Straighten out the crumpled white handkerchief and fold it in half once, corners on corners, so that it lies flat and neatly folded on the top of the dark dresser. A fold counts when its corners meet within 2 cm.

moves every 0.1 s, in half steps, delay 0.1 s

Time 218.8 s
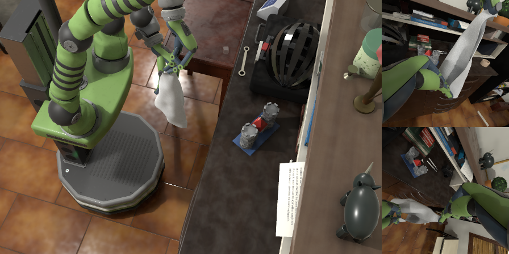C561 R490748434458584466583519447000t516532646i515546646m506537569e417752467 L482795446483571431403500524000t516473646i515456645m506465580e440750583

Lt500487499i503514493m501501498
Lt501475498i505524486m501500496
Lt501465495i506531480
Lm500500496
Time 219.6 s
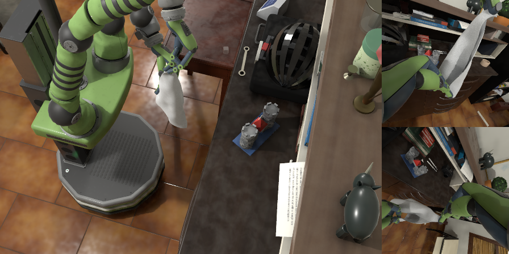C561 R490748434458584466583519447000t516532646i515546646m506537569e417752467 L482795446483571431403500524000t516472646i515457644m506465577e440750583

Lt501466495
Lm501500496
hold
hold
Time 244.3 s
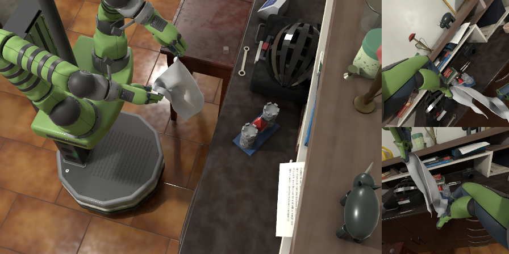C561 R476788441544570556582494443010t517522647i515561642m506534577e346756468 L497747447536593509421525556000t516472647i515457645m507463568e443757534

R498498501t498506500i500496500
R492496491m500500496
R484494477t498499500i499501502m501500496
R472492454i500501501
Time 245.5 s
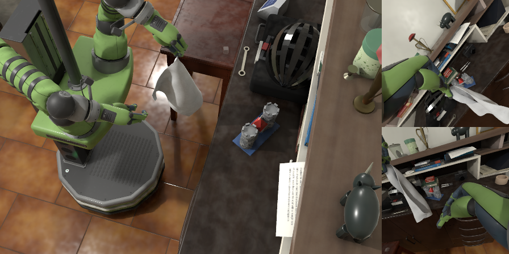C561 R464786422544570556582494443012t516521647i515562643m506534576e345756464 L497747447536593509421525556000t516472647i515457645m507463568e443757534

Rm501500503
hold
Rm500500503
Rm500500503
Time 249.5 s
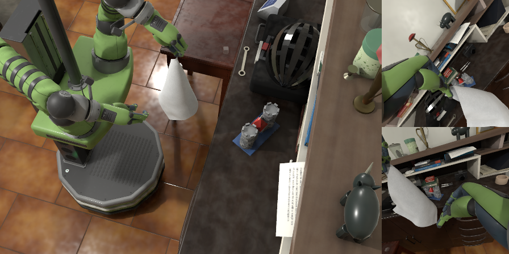C561 R465786422544570556582494443011t517523647i515564644m506534582e345756464 L497747447536593509421525556000t516472647i515457645m507463568e443757534

hold
hold
hold
hold
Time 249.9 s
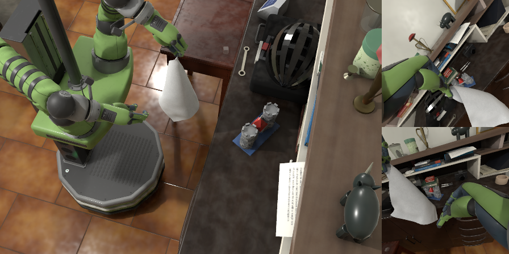C561 R465786422544570556582494443011t517523647i515564644m506534582e345756464 L497747447536593509421525556000t516472647i515457645m507463568e443757534

hold
hold
hold
hold
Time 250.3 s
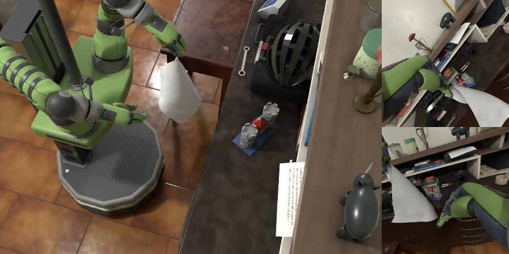C561 R465786422544570556582494443011t517523647i515564644m506534582e345756464 L497747447536593509421525556000t516472647i515457645m507463568e443757534

hold
hold
hold
hold
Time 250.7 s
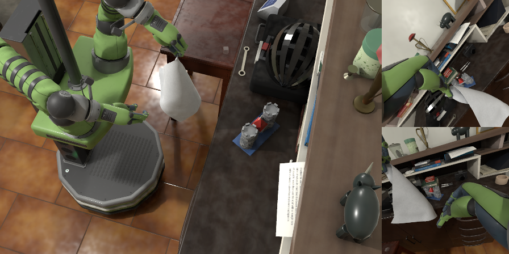C561 R465786422544570556582494443011t517523647i515564644m506534582e345756464 L497747447536593509421525556000t516472647i515457645m507463568e443757534

hold
hold
hold
hold
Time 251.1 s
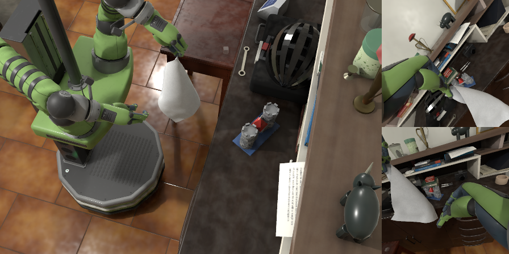C561 R465786422544570556582494443011t517523647i515564644m506534582e345756464 L497747447536593509421525556000t516472647i515457645m507463568e443757534

hold
hold
hold
hold
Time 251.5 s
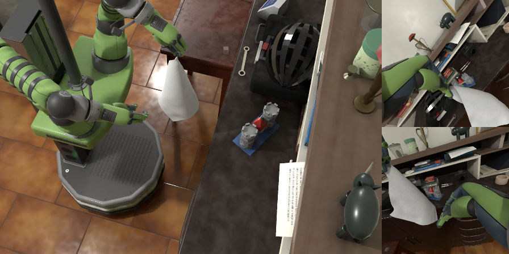C561 R465786422544570556582494443011t517523647i515564644m506534582e345756464 L497747447536593509421525556000t516472647i515457645m507463568e443757534

hold
hold
hold
hold
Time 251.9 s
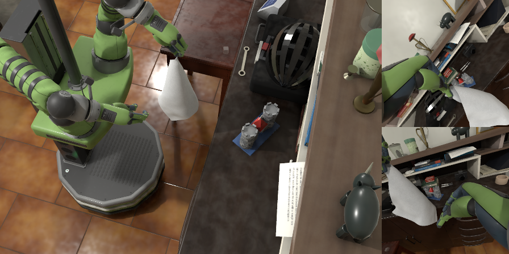C561 R465786422544570556582494443011t517523647i515564644m506534582e345756464 L497747447536593509421525556000t516472647i515457645m507463568e443757534

hold
hold
hold
hold
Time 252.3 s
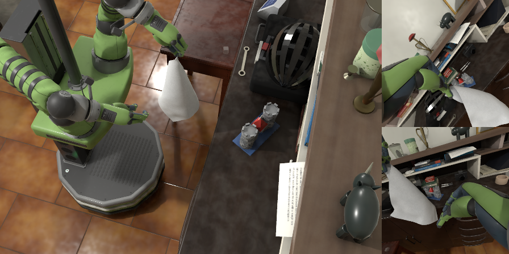C561 R465786422544570556582494443011t517523647i515564644m506534582e345756464 L497747447536593509421525556000t516472647i515457645m507463568e443757534

hold
hold
hold
hold
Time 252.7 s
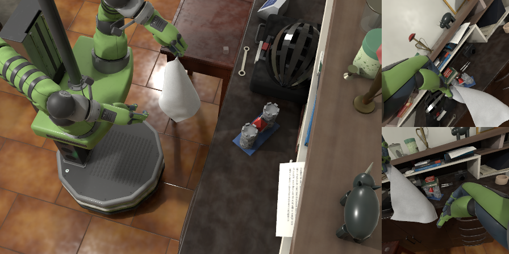C561 R465786422544570556582494443011t517523647i515564644m506534582e345756464 L497747447536593509421525556000t516472647i515457645m507463568e443757534

hold
hold
hold
hold
hold
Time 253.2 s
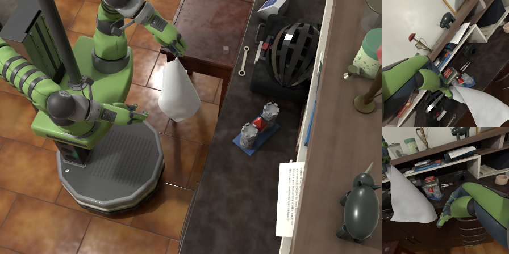C561 R465786422544570556582494443011t517523647i515564644m506534582e345756464 L497747447536593509421525556000t516472647i515457645m507463568e443757534

hold
hold
hold
hold
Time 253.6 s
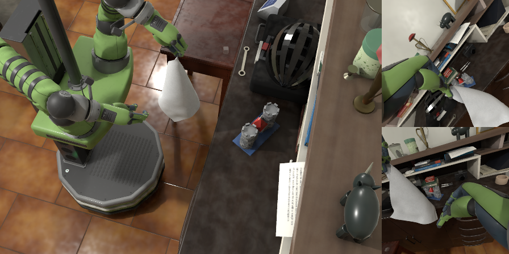C561 R465786422544570556582494443011t517523647i515564644m506534582e345756464 L497747447536593509421525556000t516472647i515457645m507463568e443757534

hold
hold
hold
hold
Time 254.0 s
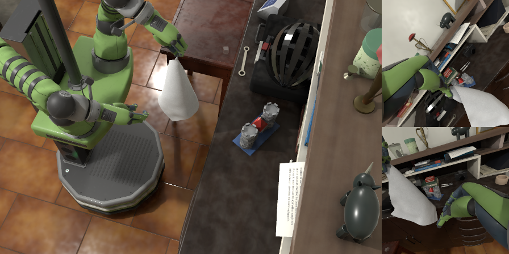C561 R465786422544570556582494443011t517523647i515564644m506534582e345756464 L497747447536593509421525556000t516472647i515457645m507463568e443757534

hold
hold
hold
hold
hold
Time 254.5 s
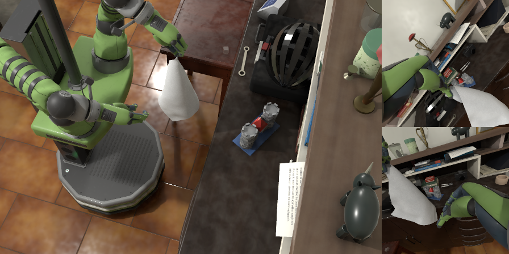C561 R465786422544570556582494443011t517523647i515564644m506534582e345756464 L497747447536593509421525556000t516472647i515457645m507463568e443757534

hold
hold
hold
hold
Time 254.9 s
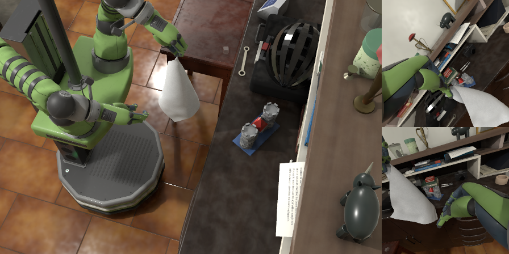C561 R465786422544570556582494443011t517523647i515564644m506534582e345756464 L497747447536593509421525556000t516472647i515457645m507463568e443757534

hold
hold
hold
hold
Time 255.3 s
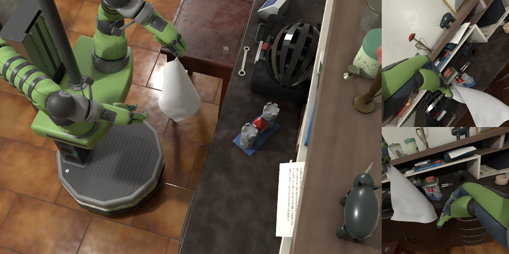C561 R465786422544570556582494443011t517523647i515564644m506534582e345756464 L497747447536593509421525556000t516472647i515457645m507463568e443757534

hold
hold
hold
hold
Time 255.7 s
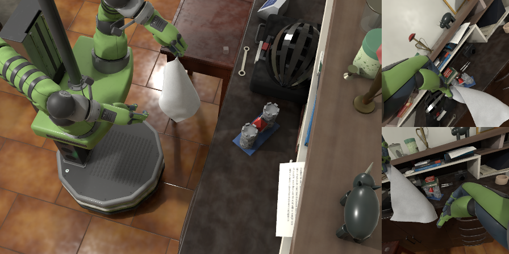C561 R465786422544570556582494443011t517523647i515564644m506534582e345756464 L497747447536593509421525556000t516472647i515457645m507463568e443757534

hold
hold
hold
hold
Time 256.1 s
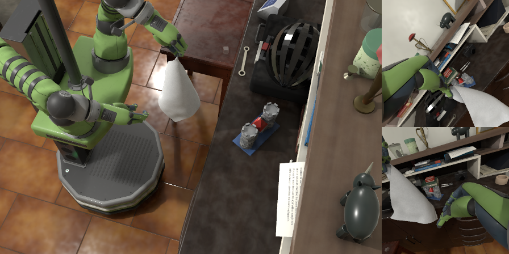C561 R465786422544570556582494443011t517523647i515564644m506534582e345756464 L497747447536593509421525556000t516472647i515457645m507463568e443757534

hold
hold
hold
hold
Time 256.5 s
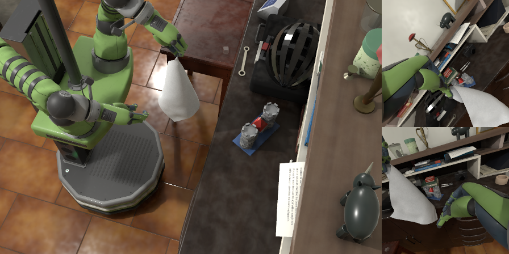C561 R465786422544570556582494443011t517523647i515564644m506534582e345756464 L497747447536593509421525556000t516472647i515457645m507463568e443757534

hold
hold
hold
hold
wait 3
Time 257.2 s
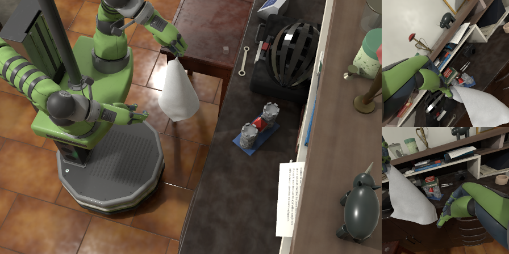C561 R465786422544570556582494443011t517523647i515564644m506534582e345756464 L497747447536593509421525556000t516472647i515457645m507463568e443757534

hold
hold
hold
hold
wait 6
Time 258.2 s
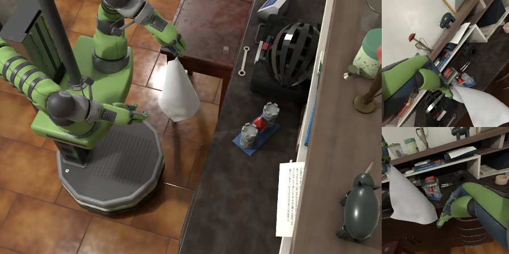C561 R465786422544570556582494443011t517523647i515564644m506534582e345756464 L497747447536593509421525556000t516472647i515457645m507463568e443757534

hold
hold
hold
hold
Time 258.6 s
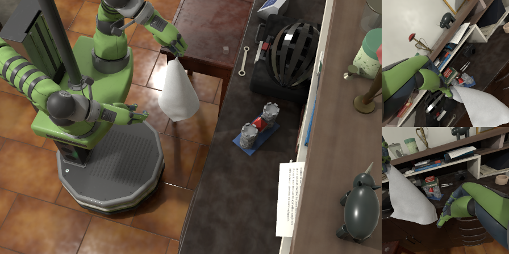C561 R465786422544570556582494443011t517523647i515564644m506534582e345756464 L497747447536593509421525556000t516472647i515457645m507463568e443757534

hold
hold
hold
hold
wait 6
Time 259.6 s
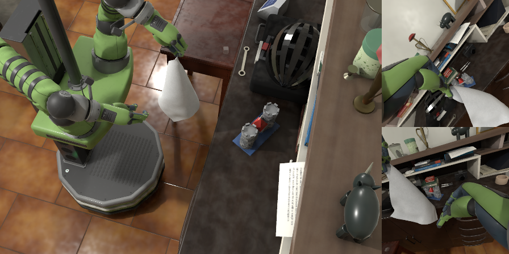C561 R465786422544570556582494443011t517523647i515564644m506534582e345756464 L497747447536593509421525556000t516472647i515457645m507463568e443757534

hold
hold
hold
hold
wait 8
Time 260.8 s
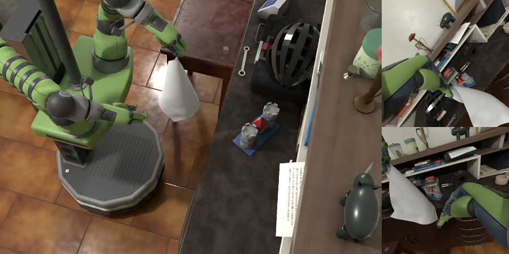C561 R465786422544570556582494443011t517523647i515564644m506534582e345756464 L497747447536593509421525556000t516472647i515457645m507463568e443757534

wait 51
Rm500500502
hold
hold
hold
Lm500501498
hold
hold
hold
hold
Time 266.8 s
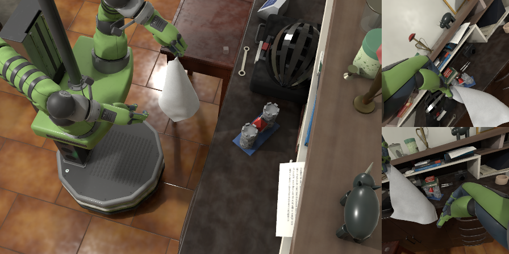C561 R465786422544570556582494443011t517523647i515564644m506534582e345756464 L497747447536593509421525556000t516472647i515457645m507463568e443757534

hold
hold
hold
hold
hold
Rm500501500
Rm500501500
Rm500500501
Rm500500501
hold
hold
hold
hold
hold
hold
hold
hold
hold
hold
Rm500499500
Rt499495499
hold
hold
hold
hold
hold
Rt499496499
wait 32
Lt501466495
hold
hold
hold
hold
hold
hold
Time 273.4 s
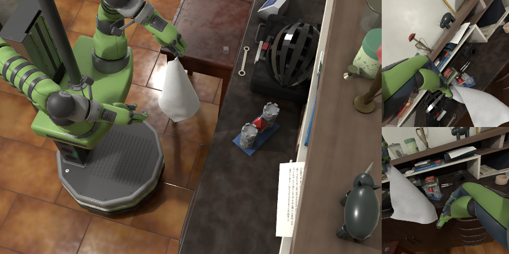C561 R465786422544570556582494443012t517521647i515564644m506533582e345756464 L497747447536593509421525556000t516472647i515457645m507463568e443757534

hold
hold
hold
hold
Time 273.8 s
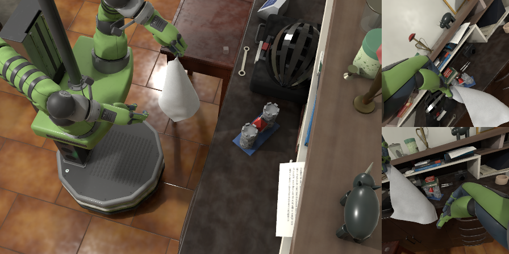C561 R465786422544570556582494443012t517521647i515564644m506533582e345756464 L497747447536593509421525556000t516472647i515457645m507463568e443757534

hold
hold
hold
hold
hold
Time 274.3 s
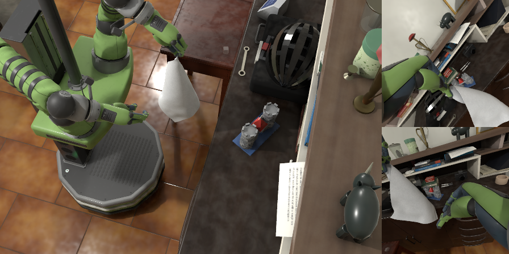C561 R465786422544570556582494443012t517521647i515564644m506533582e345756464 L497747447536593509421525556000t516472647i515457645m507463568e443757534

hold
hold
hold
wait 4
R506500498500496500500 L497500507500506500500
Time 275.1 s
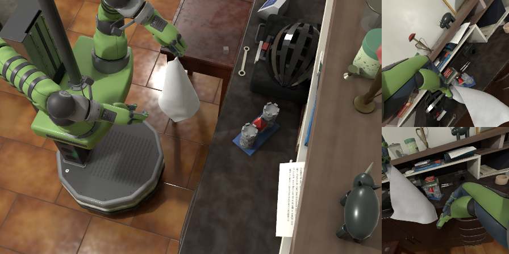C561 R465786422544570556582494443012t517521647i515564644m506533582e345756464 L497747447536593509421525556000t516472647i515457645m507463568e443757534

R514500493500490500500t499492499i500504500 L495502511500514500500
R526502485500480500500 L491506516500528500500
R535502481500474500500 L488508518500538500500
R542502477499470498500t499495499m500501500 L485510520500544500500
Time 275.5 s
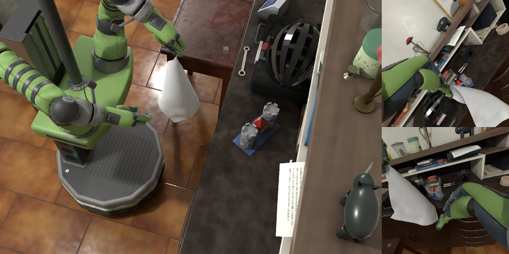C561 R467786420540570559586494449018t516517647i515567644m506533582e347755459 L496748448537593506427525564000t516472647i515457645m507463568e444755539

R545502474499468498500 L483510521498546501500
R544502473501468497500 L484512523498546501500
R544502473502468499500 L484510523498546501500
R545502474502468499500 L484510523498548501500
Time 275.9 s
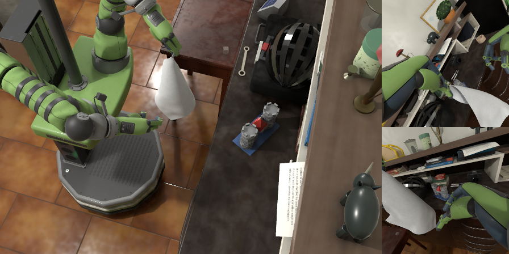C561 R474787415529570565594493466020t516516647i515568644m506534582e356753444 L493750451538593496447525581000t516472647i515457645m507463568e446752555

R547502476500466500500 L484510523499548503500
R550502481499462498500 L486510522499548503500
R552502487501460497500 L486510522501546502500
R553504496501460497500 L486510522500546500500
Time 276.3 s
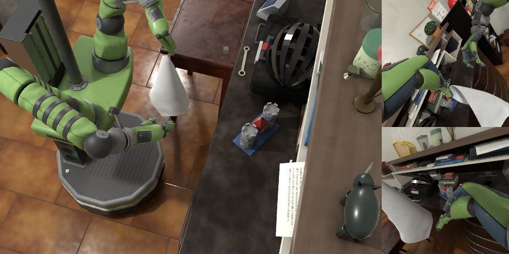C561 R482787411514570570599493487020t516516647i515568644m506534582e370752430 L491753453534593486472525593000t516472647i515457645m507463568e448751567

R552504506502460499500 L486512522500546500500
R551504519500464500500 L486510522498548501500
R548504528500466500500 L486510522498548501500
R543502536501470497500t499497500m501500499 L486510522499548503500
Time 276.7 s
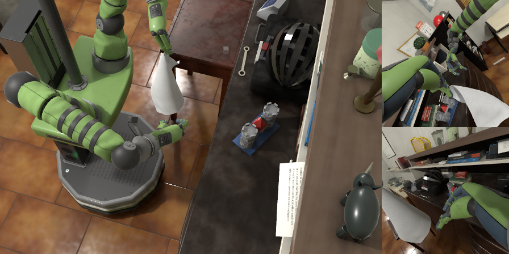C561 R490788412498570571599492510020t516516647i515568644m506534582e386754419 L489755456529593477499525597000t516472647i515457645m507463568e450752574

R539500544501472497500 L485512520501548502500
R536500546501474497500 L486512519501548502500
R535502549500474500500 L489510519500546500500
R535502549500474500500t499499499 L489510519498546501500
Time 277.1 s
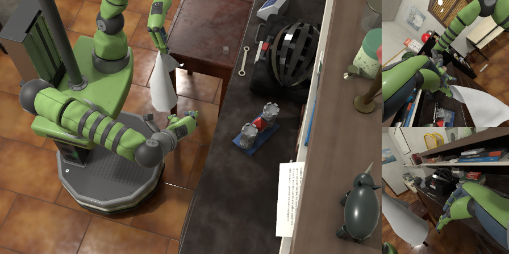C561 R497789419487570570596491527021t516514647i515568644m506533581e396757415 L486757459521593470527524593000t516472647i515457645m507463568e453753578

R534502547500476500500 L487510521500546500500
R533502550502476499500 L486512519501548502500
R532502548502476499500 L486512519501548502500
R533502550502474499500 L488512518501548502500
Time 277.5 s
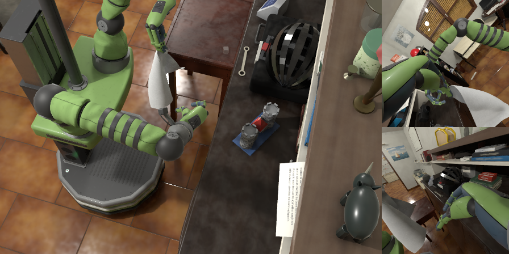C561 R503789427476570567591491541020t517516647i515568644m506533581e406760412 L484759461512593465551525582000t516472647i515457645m507463568e459755578

R533502550499474498500m500500501 L488512518501548502500
R532502548499476498500t499497499 L488510518500546500500e554526476
R531502546500476500500 L486510519500546500500
R524500539502480499500 L488512518500546500500t501466495
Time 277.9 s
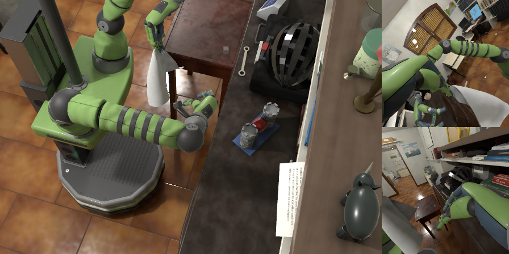C561 R509790434467570563583491555020t517516647i515568644m506533582e416763411 L481761464502593463572525565000t516471647i515458645m507463567e467759575

R517500529502486499500 L487512516501546502500
R508498516 L489510512501538502500
R501498509500496500500 L489506509500528500500i507532480
L493502507
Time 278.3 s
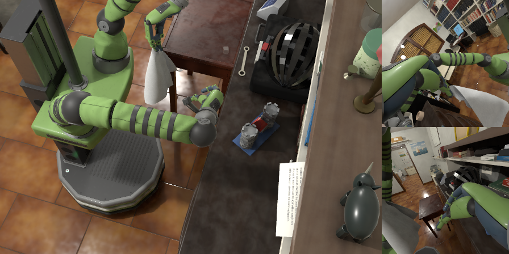C561 R512790438462570560579490561020t517516647i515568644m506533582e424766411 L479763466492593463586525544000t516469647i515457645m507463567e474763570

hold
L498498504503502501500
hold
hold
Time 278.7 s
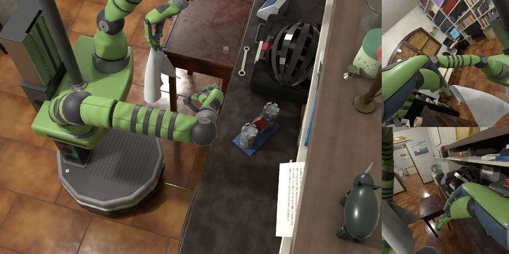C561 R512790439461570560578490562020t517516647i515568644m506533582e424766411 L479763467490593464588525540000t516469647i515457645m507463567e476764568

hold
hold
hold
hold
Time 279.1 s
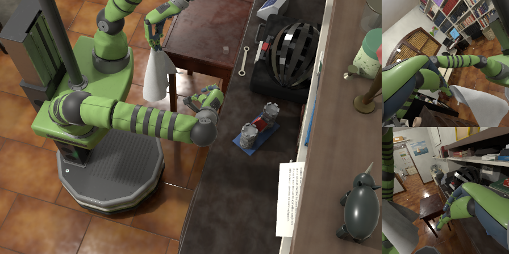C561 R512790438461570560578490562020t517516647i515568644m506533582e424766411 L479764467490593465588525540000t516468647i515457645m507463567e476764568

Rt499497498
hold
hold
hold
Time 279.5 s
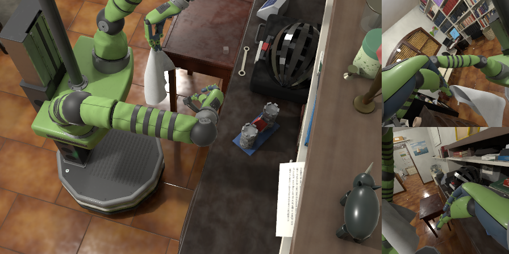C561 R512790438461570560578490562018t517518647i515568644m506533582e424766411 L479764467490593465588525540000t516468647i515457645m507463567e476764568

hold
hold
hold
hold
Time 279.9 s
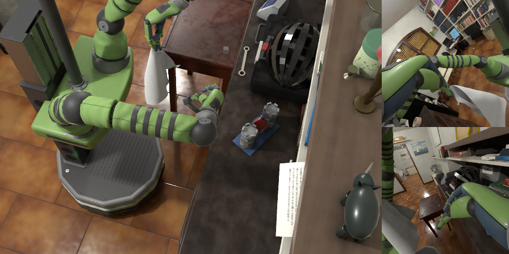C561 R512790438461570560578490562017t517519647i515568644m506533582e424766411 L479764467490593465588525540000t516468647i515457645m507463567e476764568

hold
hold
hold
Rt499494498
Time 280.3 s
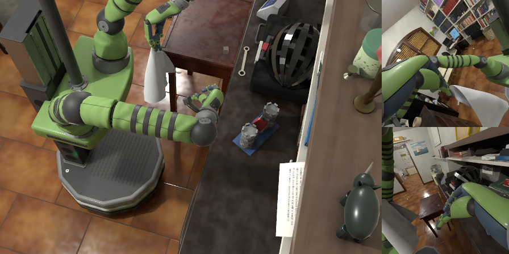C561 R512790438461570560578490562017t517519647i515568644m506533582e424766411 L479764467490593465588525540000t516468647i515457645m507463567e476764568

hold
hold
hold
hold
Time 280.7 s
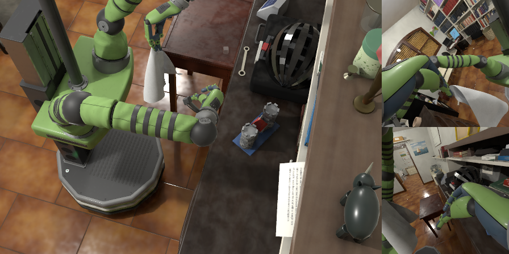C561 R512790438461570560578490562017t517518647i515568644m506533582e424766411 L479764467490593465588525540000t516468647i515457645m507463567e476764568

hold
Rm499501501
hold
hold
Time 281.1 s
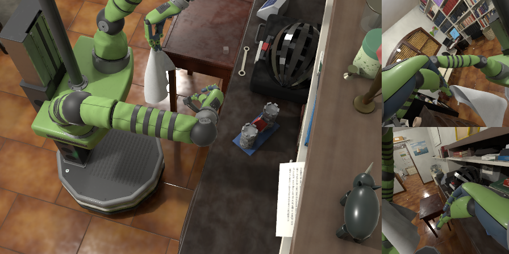C561 R512790438461570560578490562018t517518647i515568644m506534583e424766411 L479764467490593465588525540000t516468647i515457645m507463567e476764568

hold
hold
Rm500500499
hold
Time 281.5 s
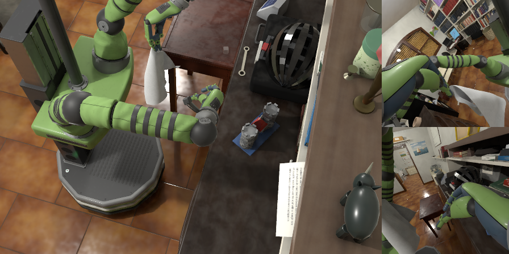C561 R512790438461570560578490562018t517518647i515568644m505534583e424766411 L479764467490593465588525540000t516468647i515457645m507463567e476764568

Rt498495499
Rm500499500
hold
Rm501500500
